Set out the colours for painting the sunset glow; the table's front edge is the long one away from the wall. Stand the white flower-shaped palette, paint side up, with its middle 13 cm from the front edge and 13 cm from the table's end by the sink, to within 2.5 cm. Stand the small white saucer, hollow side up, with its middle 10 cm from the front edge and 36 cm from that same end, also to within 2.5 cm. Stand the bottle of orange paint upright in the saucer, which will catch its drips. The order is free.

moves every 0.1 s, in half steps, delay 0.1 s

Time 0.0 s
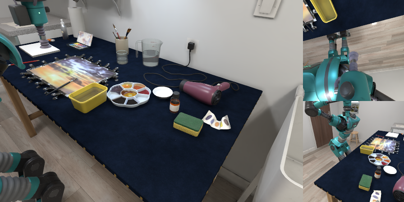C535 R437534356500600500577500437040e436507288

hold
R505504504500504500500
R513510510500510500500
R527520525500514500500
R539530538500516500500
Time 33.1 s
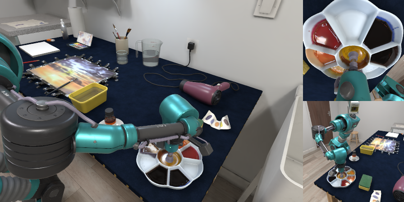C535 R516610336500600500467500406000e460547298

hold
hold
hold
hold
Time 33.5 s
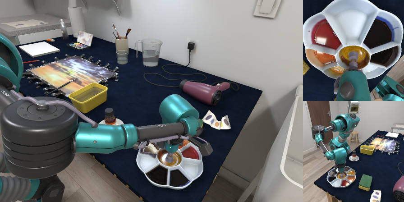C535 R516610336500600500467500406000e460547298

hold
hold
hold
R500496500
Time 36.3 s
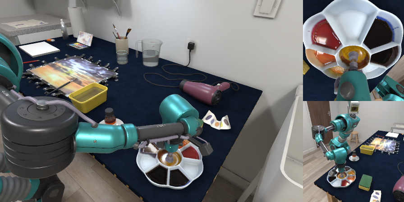C535 R516610336500600500467500406000e460547298

hold
hold
hold
R500502500500500500530
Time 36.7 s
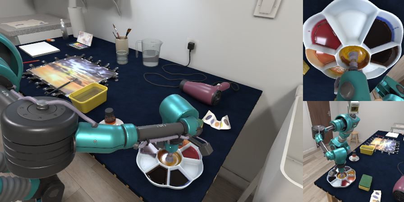C535 R516610336500600500467500406000e460547298

hold
hold
hold
hold
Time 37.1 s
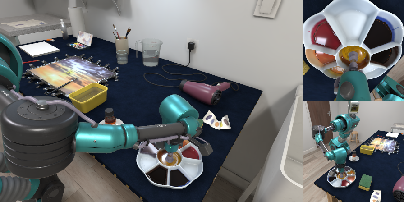C535 R516611336500600500467500406040e460547298

hold
R500496500
R500484500
R499464498
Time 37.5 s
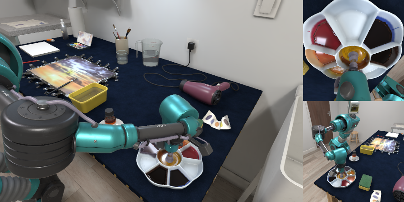C535 R516610336500600500467500406040e460547298

R500440500
R500424500
R500418500
R500428500
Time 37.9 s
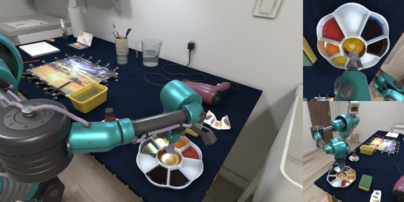C535 R516598336500600500467500406040e459548296

R500448500
R501468502
hold
R500498500
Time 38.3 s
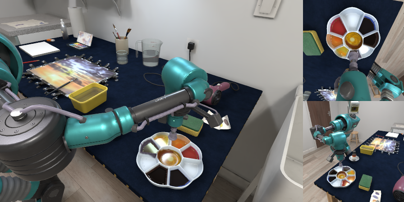C535 R516586336500600500467500406040e459547296

hold
hold
hold
hold
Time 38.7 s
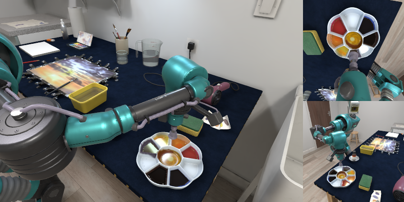C535 R516586336500600500467500406040e459547296

hold
hold
hold
hold
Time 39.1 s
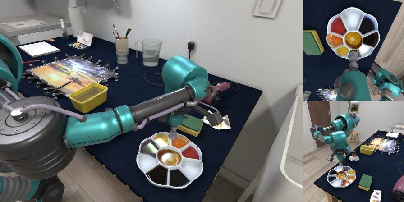C535 R516586336500600500467500406040e459547296

hold
hold
hold
hold
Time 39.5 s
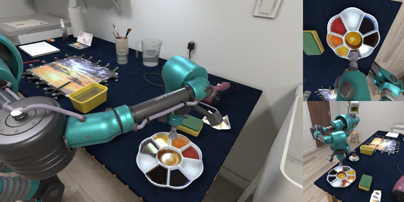C535 R516586336500600500467500406040e459547296

hold
hold
hold
hold
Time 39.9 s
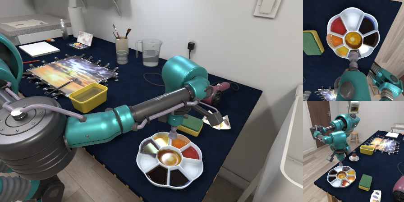C535 R516586336500600500467500406040e459547296

done
